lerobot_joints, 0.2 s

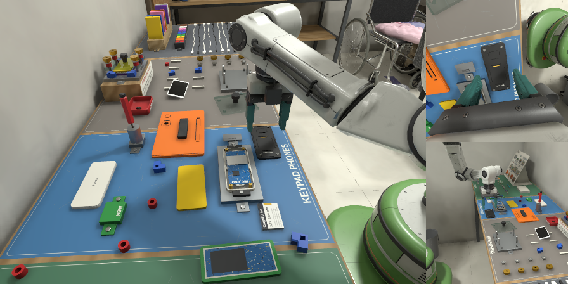R joints -87 43 120 134 -38 -106 -144, 538 -49 856, 0 0 -100, -100 -2 0, 69. Torso joints 502. Base. Camera 660 476 1208, 1 -79 -61, -100 1 -4
{"j1.pos": -86.5, "j2.pos": 42.7, "j3.pos": 119.6, "j4.pos": 134.5, "j5.pos": -37.7, "j6.pos": -106.0, "j7.pos": -144.2, "grip.pos": 73, "t1.pos": 502.3, "forward.pos": 0.0, "left.pos": 0.0, "turn_left.pos": 0.0}

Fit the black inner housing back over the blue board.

{"j1.pos": -86.6, "j2.pos": 42.7, "j3.pos": 119.8, "j4.pos": 134.2, "j5.pos": -37.6, "j6.pos": -105.7, "j7.pos": -144.1, "grip.pos": 73, "t1.pos": 502.3, "forward.pos": 0.0, "left.pos": 0.0, "turn_left.pos": 0.0}
